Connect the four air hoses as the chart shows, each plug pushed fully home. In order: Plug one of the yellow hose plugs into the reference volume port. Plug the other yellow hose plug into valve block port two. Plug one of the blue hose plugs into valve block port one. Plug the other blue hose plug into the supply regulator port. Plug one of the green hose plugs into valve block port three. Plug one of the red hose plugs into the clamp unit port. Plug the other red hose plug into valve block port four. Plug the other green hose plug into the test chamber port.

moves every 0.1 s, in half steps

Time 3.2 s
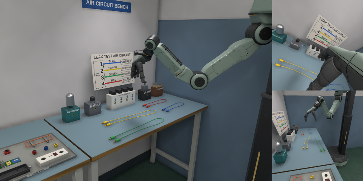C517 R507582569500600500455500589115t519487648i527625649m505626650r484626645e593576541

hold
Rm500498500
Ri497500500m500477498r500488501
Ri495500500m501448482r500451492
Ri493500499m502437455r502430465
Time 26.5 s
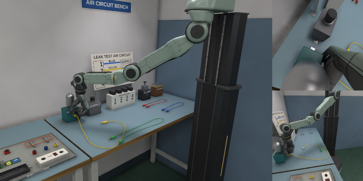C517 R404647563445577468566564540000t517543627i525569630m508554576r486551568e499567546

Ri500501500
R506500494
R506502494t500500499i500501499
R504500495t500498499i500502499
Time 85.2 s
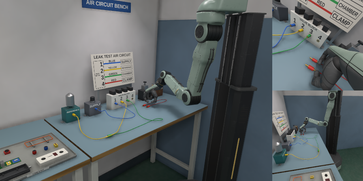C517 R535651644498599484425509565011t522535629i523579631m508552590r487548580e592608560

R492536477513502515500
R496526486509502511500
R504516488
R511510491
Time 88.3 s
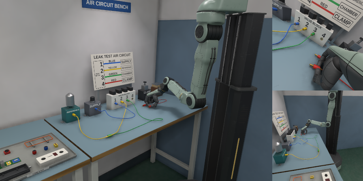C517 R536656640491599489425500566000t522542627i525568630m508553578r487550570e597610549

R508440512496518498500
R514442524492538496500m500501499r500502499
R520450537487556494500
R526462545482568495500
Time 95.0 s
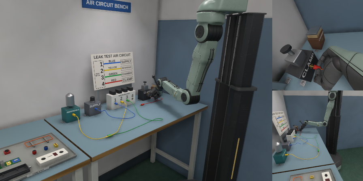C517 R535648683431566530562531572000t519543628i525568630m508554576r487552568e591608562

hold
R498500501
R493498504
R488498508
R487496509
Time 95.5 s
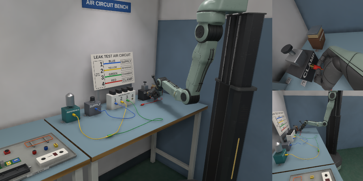C517 R534648684431566530562531572000t519543627i525568630m508554576r487552568e591607563

R482494512
R480494513
R482496512
R488498508
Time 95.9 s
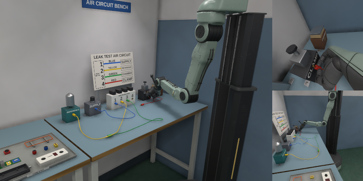C517 R532647685431566531562531572000t515544626i525568631m508554576r487552568e589607565

hold
R492498506
hold
hold
R488496508
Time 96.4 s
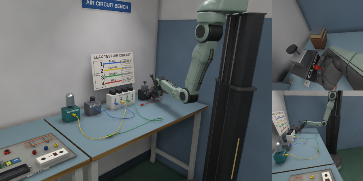C517 R532647685431565531562531572000t515544626i525568631m508554576r487552568e589607565

R485496510
R483496511
R482498512
hold
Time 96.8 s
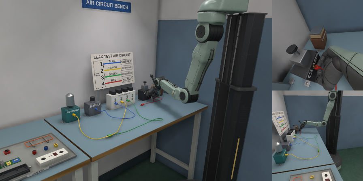C517 R531647686431565531562531572000t514544626i525568631m508554576r487552568e589607565

Rt512527484
hold
hold
R488500511
R494502509
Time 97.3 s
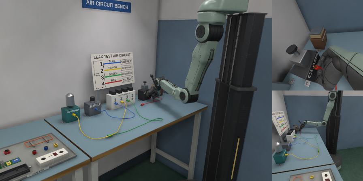C517 R532647686431565531562531572000t514544626i525567631m508554576r487552568e589607565

R502504506
R508504502
R507502500
hold
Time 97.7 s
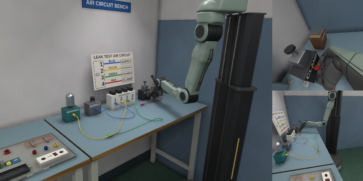C517 R533648686431565531562531572000t514544626i525567631m508554576r487552568e590607564

Rt512524486i506474481m500500499r500500499
Rt511521489i505477485m500501497r499501498
Rt510517492i504480488r499501497
Rt510513494i503484490
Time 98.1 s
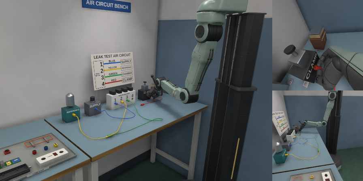C517 R533648686431566531562531572000t514544627i525567631m508555573r486552565e590607565

R501502502t509513495i503485491r501500500
Rt509517492i503482488m500499501r500500501
R501500502t509520490i504479486m500499502r500500502
Rt510523488i505477484
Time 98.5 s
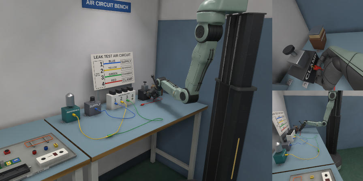C517 R533648686431566531562531572000t516543627i525567631m508554575r486552567e590607564

Rt510526485i505475481
Rt510528483i506473479
R502500496t511529482i507471478
R511500488t510528483i506473479
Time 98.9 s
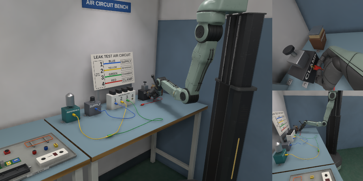C517 R534648685431566531562531572000t515543627i525567631m508554575r486552567e590607564

R524500474498500494500t510524487i505476483m500501499r500500499
R535500462497496488500t509521490i504479486m500501497r500501498
R543500452492492474500t508517492i503483489
R551502444484488455500t509518491i504481487m499500500
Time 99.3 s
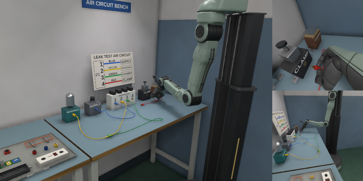C517 R543648676441577525563525574000t516543627i525567632m508555573r486553566e593609558

R551506444480486441500t509521489i504478485m500499502r500500501
R545512446480486434500t509524486i505476482
R538518453480488434500t509527484i506474480r500499501
R532528462479492440500t510530481i507471477m500500501
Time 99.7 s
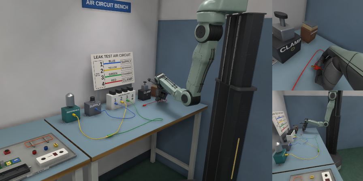C517 R554652664482598508563506577000t516543627i525567631m508554575r486552567e591608558

R521532474484496455500
R508528487492498477500t511530482
R504520495496500491500t511528483i506472478
Rt510525486i505474481m500500499r500501499
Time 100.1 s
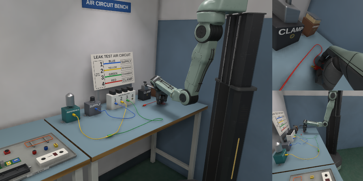C517 R557657661498600502563500578000t515543627i525567631m508554575r486552567e588608560

Rt510521489i505478485m500501497r500501498
Rt509518492i504481488r500501498
Rt508515494i503484490m500500499r500500499
Rt508517493i504482489m500499502r500500501
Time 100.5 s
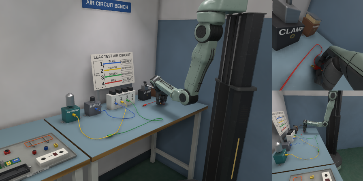C517 R557657661498600502563500578000t517542628i524567632m508555573r486552565e588608560

Rt507516493i503484490m500499503r500500502
Rt506508496i502494494m500499507r500498506
Rt505497501i499506498m500498509r500498507
Rt504492502i497511499m500497510r500497511
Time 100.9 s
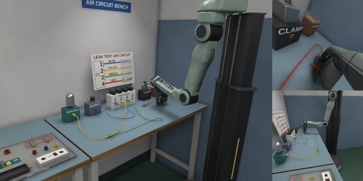C517 R557658661498600502563500578002t521540629i525571630m508552582r486550572e588608560

Rt502492502i498511500m500499509
Rt500495500i498509501m500501506r500499506
Rt500499499
Ri499503500
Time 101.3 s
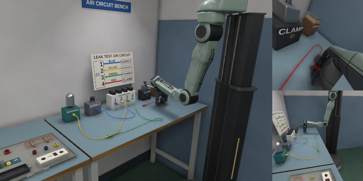C517 R557657661498600502563500578013t522534629i523581631m508552589r486549580e588608560

R500502500501500502500
R500504500504500507500i499500500
R500504500508500509500i500499500
R499504498509500511500
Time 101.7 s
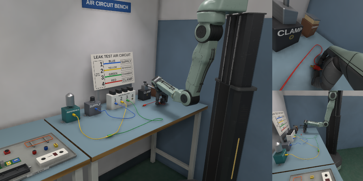C517 R557658661493600506563500578014t522534629i523581630m508553589r486549580e589608558

R499506498507500510500i500498501
hold
Ri500497501
hold
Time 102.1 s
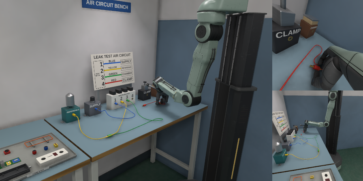C517 R557658661490599509563500577013t522534629i523580631m508553589r486549580e591609556

Ri500497500
Ri500497500
hold
R497502499500492500500i500496500
R498492497500478500500
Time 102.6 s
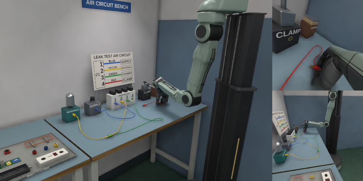C517 R557658661489599509562499579013t522534629i523580631m508553589r486549580e591609556

R496488493500476500500i500496499
R494492487500488500500i500499499
R493502483i500501500
R494512487i500502500
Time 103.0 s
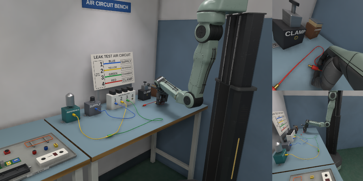C517 R556656659489599508553500585011t522534629i523577630m508553589r486549580e593609552

R497514492
R499510496
hold
hold
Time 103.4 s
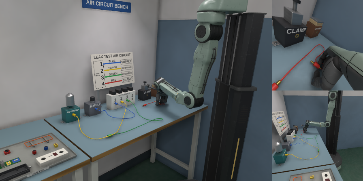C517 R555658658489599508553499585012t522534629i524578630m508553589r486549580e593610552

R500504500
hold
Ri499500501
hold
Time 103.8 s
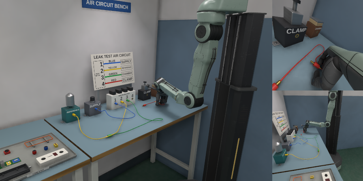C517 R555658658489599508553499585012t522534629i523578630m508553589r486549580e593610552

R501492497
R501478497
R506468498493504504500
R513468498488510508500
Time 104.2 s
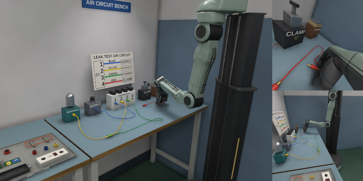C517 R556654657487599506554502584012t522534629i523579631m508553589r486549580e593610552

R516470499485514510500
R514472500485514510500
R511482498489508505500
hold
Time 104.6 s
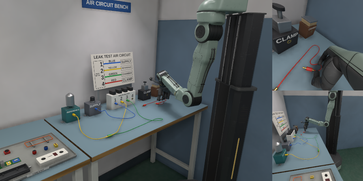C517 R558648656481598498561513578012t522534629i523579631m508553589r486549580e592609556

R500498500
R500500500500500500500
hold
hold
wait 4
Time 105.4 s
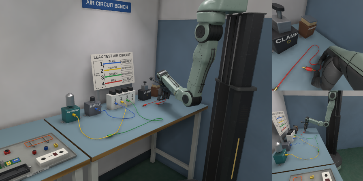C517 R559648656481598498561514578012t522534629i523579631m508553589r486549580e592609557

R499500498
hold
hold
R494506502503490498500
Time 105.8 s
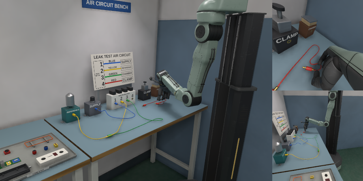C517 R558648656481598498560513579012t522534629i523579631m508553589r486549580e592609556

R489512502505482497500
R487514502507478496500
R487514502508476497500
R486514500508478497500
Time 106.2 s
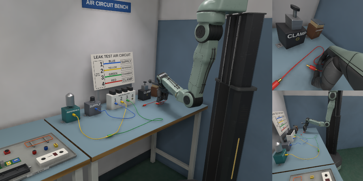C517 R555652657485599500546507589012t522534629i523579631m508553589r486549580e593609554

R488514501508480497500
R489518502509488496500
R491520501509496496500
R489516491
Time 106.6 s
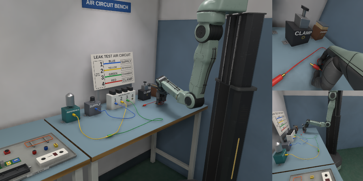C517 R553656657488599504539501592012t522534629i523579631m508553589r486549580e594610551

R491510482503500501500
R493510483
R498512489
R499512496
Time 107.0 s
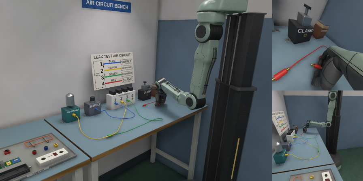C517 R552658654487599505539500592012t522534629i523579631m508553589r486549580e596610548

R499508498
Ri500500499
hold
R500502500
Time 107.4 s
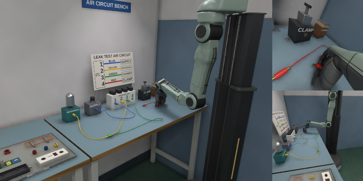C517 R552658654487599505539500592012t522534629i523579630m508553589r486549580e596610548

hold
Ri500499500
Rt500501500
R505500497t500505500i501496500
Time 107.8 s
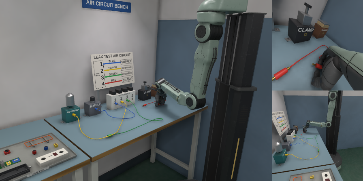C517 R552658654487599505539500592011t522535628i523578630m508553589r486549580e596610548

R509500496
Ri500496500
Ri500496500
Ri500496500
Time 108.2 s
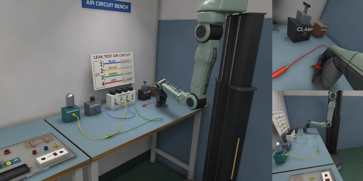C517 R553658654487599505539500592005t522539629i524574630m508553589r486549580e596610547

Rt500501500i500501500
Rt500503498i501495498m500500499r500500499
Rt502516492i503483491m500500497r500500497
Rt504526485i506474484m500499496r500500496
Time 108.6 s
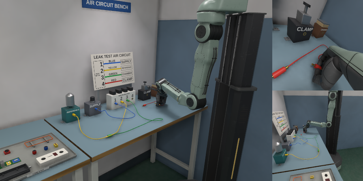C517 R553659654487599505539500592000t523542627i524570629m508553587r486549578e596610547

R500500500t504528483i506473482m500500496r500500496
Rm500500496r500500497
Rm500500496r500500497
Rt504527484m500500496r500501497
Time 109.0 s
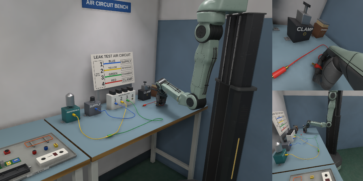C517 R553659654487599505539500592000t523543627i525570629m508552582r486549574e596610547

Ri506473482m500500496r500501497
Rt504527483i506472481m500500496r500501497
R500498500
R500490500t504528483m500501497r500501497
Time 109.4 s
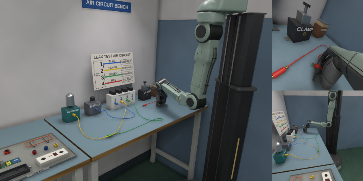C517 R553658654487599505539500592000t523544627i525570630m508552578r486550570e596610547

R500478500
R501452504498502501500
R501432512493506504500r500501499
R497432536481520515500
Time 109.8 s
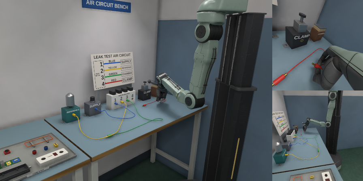C517 R553647655484599502543505590000t522544627i525570630m508553576r486551568e595610550

R495444561470534527500
R487472574470536530500
R476508576475532527500
R474524561483522518500
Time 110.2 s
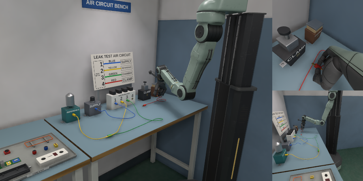C517 R548644671462592489559533573000t522544627i525570630m508553576r486552568e587604572

R478522536494510509500
R487514513
R495504503
hold
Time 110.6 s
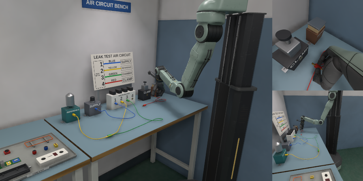C517 R546646674460591489560535571000t522544627i525570630m508553576r486552568e585602578

hold
hold
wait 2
R510498486501490497500
R518494469502476492500
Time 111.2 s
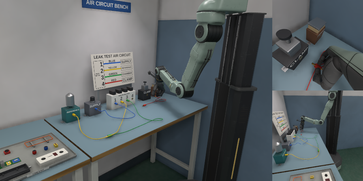C517 R546646673461591488558534573000t522544627i525570630m508553576r486552568e586603577

R519496449506452484500
R516500434512432478500
R509506424517422474500
R500512421519418475500
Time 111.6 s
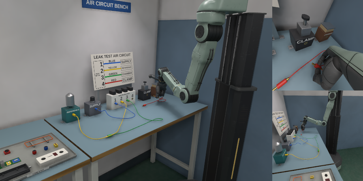C517 R551646659484597483523520595000t522544627i525570630m508553576r486552568e591607563

R493522418523418480500
R488528417525420483500
R477534422523434487500
R470538434517454493500
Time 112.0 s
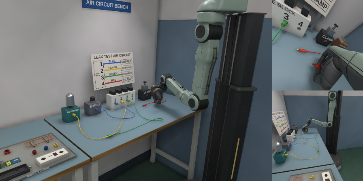C517 R549652642505600498468503595000t522544627i525570630m508553576r486552568e600610542

R473534456509476499500
R478526478501492502500
R487516492
hold
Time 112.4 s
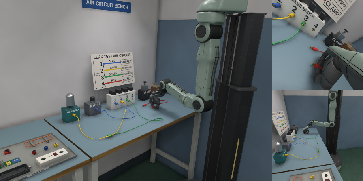C517 R544658636506600502457500590000t522544627i525570630m508553576r486552568e603610536

hold
hold
Rt502516492i503483491
Rt500502499i500498499
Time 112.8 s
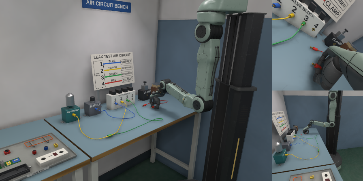C517 R544658636505600502457500591000t522544627i525570630m508553576r486552568e603610536

Rt500499500i499500500
Ri499500499
Rt500500499
Rt500500499i500500499
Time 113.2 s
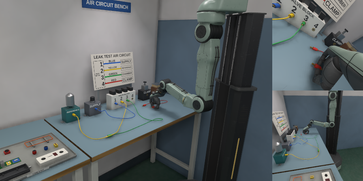C517 R544658636505600502458500591002t522541627i524572631m508553576r486552568e603610536

Rt500496499i500503499
Rt500492500i499507499m500499506r500498505
Rt500492502i499507500m500498509r500499506
Rt500497502i499503501m500498509r500499506
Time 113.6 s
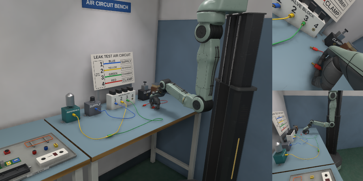C517 R544658636505600502458500591012t522534627i523578630m508552581r486550572e603610536

R500500500498500504500m499500507r500499506
R500502500494500513500i500499500r500499505
R501504502492500520500m500501503r500499504
R503506501488500522500
